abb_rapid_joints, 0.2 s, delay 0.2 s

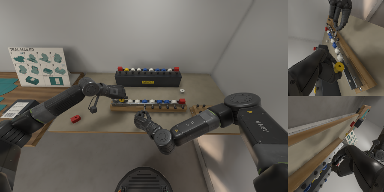R joints 76 27 -117 128 -16 -73 6, 414 0 97, 97 -10 -24, 2 96 -28, 6, tips 15 35 124, 24 56 125, 6 57 125, -10 43 56, -22 42 51. L joints 56 48 -59 104 76 -51 -56, 519 140 106, 52 -1 -85, 1 100 0, 17, tips 16 -24 124, 15 -68 125, 7 -45 62, -10 -42 56, -22 -42 51. Torso joints 295. Base. Head 0 45. Camera 93 1 585, 68 0 -73, 0 -100 0
T_ROB_R: MoveAbsJ [76.4,26.7,-116.9,128.2,-15.5,-72.7,6.0], vmax, fine, tool0;
T_ROB_R: g_MoveTo 6.2;
T_ROB_R: Set_thumb [15.0,35.4,123.6];
T_ROB_R: Set_index [23.6,56.2,125.4];
T_ROB_R: Set_middle [6.3,56.9,124.7];
T_ROB_R: Set_ring [-10.0,43.3,55.6];
T_ROB_R: Set_little [-22.1,42.1,51.1];
T_ROB_L: MoveAbsJ [56.4,48.0,-58.9,103.8,75.9,-51.5,-55.8], vmax, fine, tool0;
T_ROB_L: g_MoveTo 17.5;
T_ROB_L: Set_thumb [15.8,-24.1,124.4];
T_ROB_L: Set_index [14.7,-67.8,125.1];
T_ROB_L: Set_middle [6.8,-45.3,62.5];
T_ROB_L: Set_ring [-10.4,-41.9,56.0];
T_ROB_L: Set_little [-22.1,-42.1,50.8];
Set_torso [294.6];
Set_base [0.0,0.0,0.0];
Set_head [-0.1,44.9];

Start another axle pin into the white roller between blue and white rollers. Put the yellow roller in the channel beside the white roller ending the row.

T_ROB_R: MoveAbsJ [74.6,19.7,-121.6,116.1,-24.5,-67.0,2.3], vmax, fine, tool0;
T_ROB_R: g_MoveTo 0.0;
T_ROB_R: Set_thumb [16.9,52.0,117.7];
T_ROB_R: Set_index [21.8,47.8,122.4];
T_ROB_R: Set_middle [5.9,49.4,121.4];
T_ROB_R: Set_ring [-10.2,43.6,55.4];
T_ROB_R: Set_little [-21.7,42.1,51.3];
T_ROB_L: g_MoveTo 1.9;
T_ROB_L: Set_thumb [17.2,-41.6,119.7];
T_ROB_L: Set_index [18.0,-49.2,119.2];
T_ROB_L: Set_middle [6.8,-44.4,63.0];
T_ROB_L: Set_ring [-10.6,-42.2,55.9];
T_ROB_L: Set_little [-21.7,-42.1,50.7];
Set_base [0.0,0.1,0.0];
